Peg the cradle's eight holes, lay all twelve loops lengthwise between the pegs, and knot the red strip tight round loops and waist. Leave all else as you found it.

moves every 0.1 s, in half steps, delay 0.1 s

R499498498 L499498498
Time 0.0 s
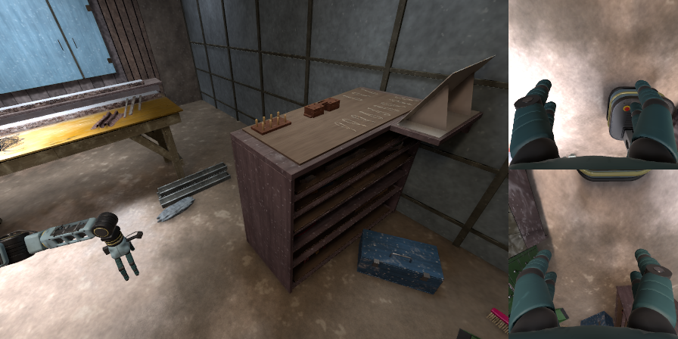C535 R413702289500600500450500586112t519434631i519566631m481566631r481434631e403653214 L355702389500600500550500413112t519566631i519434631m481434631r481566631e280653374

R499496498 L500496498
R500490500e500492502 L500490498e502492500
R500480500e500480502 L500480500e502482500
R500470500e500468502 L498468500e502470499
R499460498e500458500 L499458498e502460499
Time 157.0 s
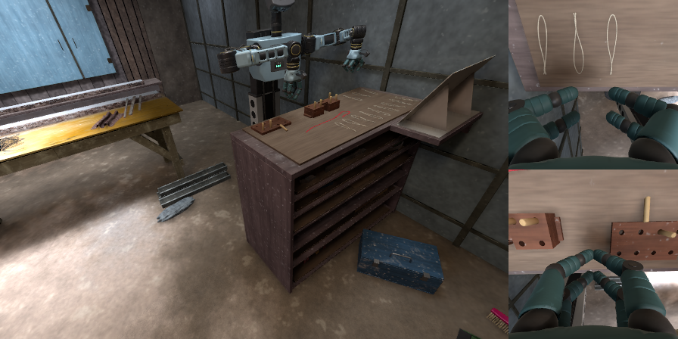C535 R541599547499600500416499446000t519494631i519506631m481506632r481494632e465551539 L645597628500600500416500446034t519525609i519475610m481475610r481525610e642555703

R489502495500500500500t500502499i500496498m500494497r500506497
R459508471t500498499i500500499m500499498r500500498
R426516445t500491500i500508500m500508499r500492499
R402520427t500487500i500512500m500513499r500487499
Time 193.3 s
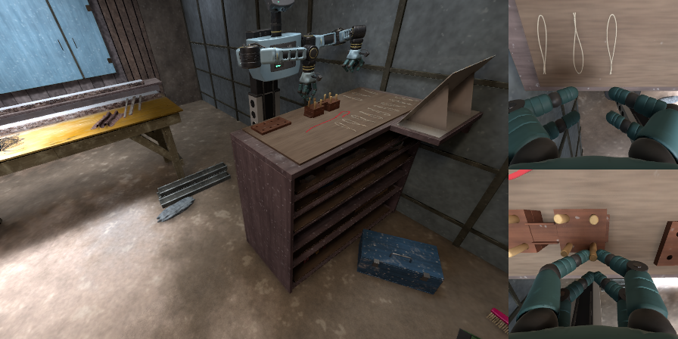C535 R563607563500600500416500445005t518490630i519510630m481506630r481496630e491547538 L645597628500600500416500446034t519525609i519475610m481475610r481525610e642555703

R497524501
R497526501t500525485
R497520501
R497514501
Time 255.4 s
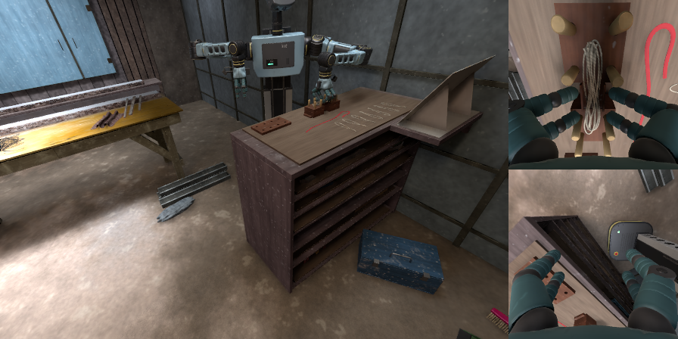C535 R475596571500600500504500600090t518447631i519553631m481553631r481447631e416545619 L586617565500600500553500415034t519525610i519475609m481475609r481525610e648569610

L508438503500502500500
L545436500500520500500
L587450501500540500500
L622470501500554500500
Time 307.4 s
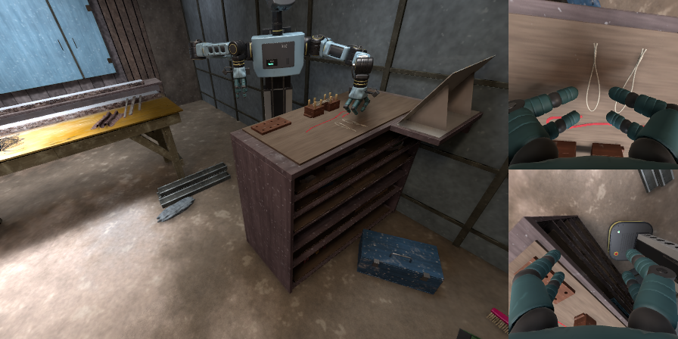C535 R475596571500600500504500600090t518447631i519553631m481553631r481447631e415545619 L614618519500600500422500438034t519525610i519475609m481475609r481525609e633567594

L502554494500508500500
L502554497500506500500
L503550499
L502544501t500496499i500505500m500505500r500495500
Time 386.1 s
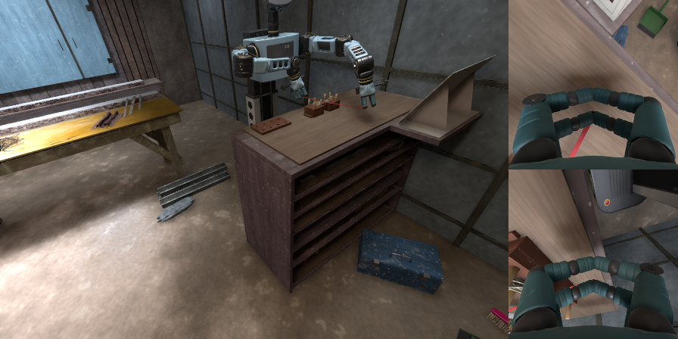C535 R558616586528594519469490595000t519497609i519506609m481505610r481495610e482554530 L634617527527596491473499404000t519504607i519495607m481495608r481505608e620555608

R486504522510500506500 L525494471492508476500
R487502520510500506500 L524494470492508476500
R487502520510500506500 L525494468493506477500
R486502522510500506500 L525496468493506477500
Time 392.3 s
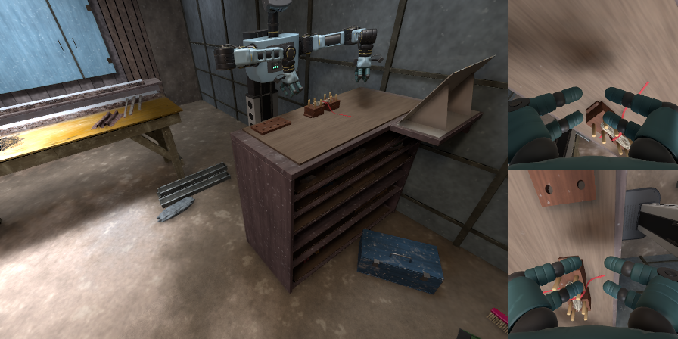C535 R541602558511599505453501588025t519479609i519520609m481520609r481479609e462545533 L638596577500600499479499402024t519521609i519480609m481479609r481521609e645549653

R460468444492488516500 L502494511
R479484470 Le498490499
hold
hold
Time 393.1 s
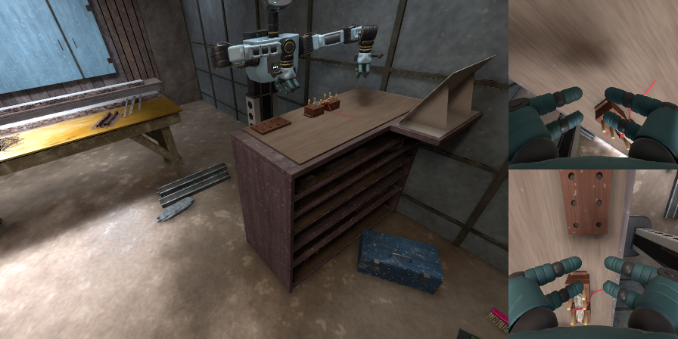C535 R534596547500600500446500584025t519479609i519520609m481520609r481479609e458544535 L640594581500600500479500402024t519521609i519480609m481479609r481521609e645547657

hold
hold
hold
hold
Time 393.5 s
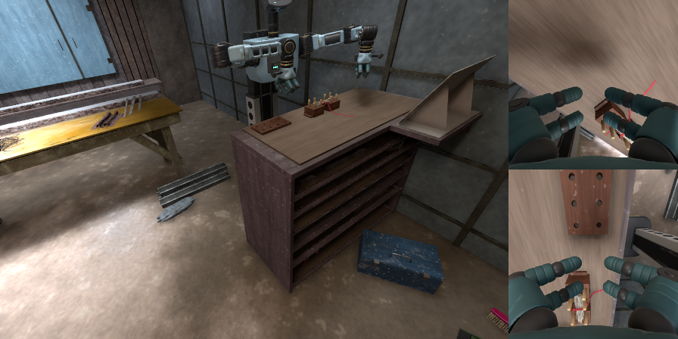C535 R534596547500600500446500584025t519479609i519520609m481520609r481479609e458544535 L640594581500600500479500402024t519521609i519480609m481479609r481521609e645547657

hold
hold
hold
hold
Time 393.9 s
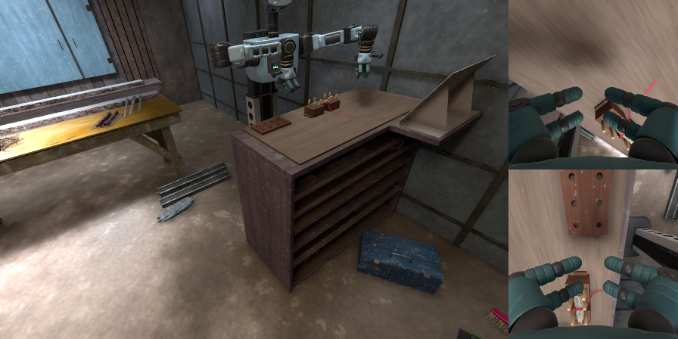C535 R534596546500600500446500584025t519479609i519520609m481520609r481479609e458544535 L640594581500600500479500402024t519521609i519480609m481479609r481521609e645547657

done
